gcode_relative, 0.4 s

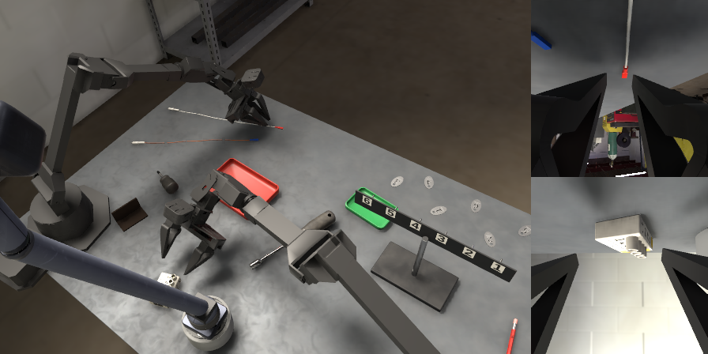R 75 132 768, -81 15 -57, -15 -99 -5, 66. L 556 180 752, 17 -67 -73, 98 18 5, 20. Camera -234 -366 1673, 51 37 -77, 49 -86 -9

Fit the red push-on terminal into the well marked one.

T1 G91 G1 X-17.7 Y2.7 Z-22.8 A1.1 B0.4 C1.3 S66.0
T2 G91 G1 X9.4 Y-14.2 Z-12.4 A-1.3 B1.6 C1.1 S20.4
